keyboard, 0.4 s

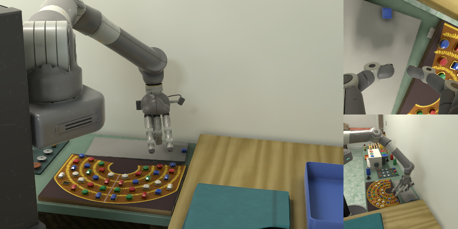R -32 830 1801, 8 99 -14, 11 -15 -98, 22, tips 0 -24 158, 30 125 157, 0 21 161, -30 125 157. Base. Camera 892, 1 37 93, 100 -2 0

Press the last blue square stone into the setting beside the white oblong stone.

> d74 f5 w28 k1 e16 l1
